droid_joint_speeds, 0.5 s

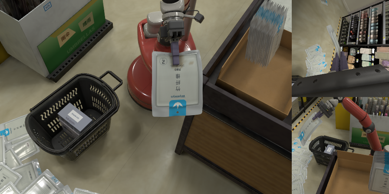R joints -4 19 -48 35 39 77 72, 606 -141 1084, 83 -8 -54, 54 -5 84, 2. Torso joints 165. Camera 1154 -358 1817, -51 11 -86, 19 98 2

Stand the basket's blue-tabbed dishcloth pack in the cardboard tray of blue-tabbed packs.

[-0.30, -0.16, 0.22, 0.05, -0.02, 0.15, -0.16, 1.00, 0.000]
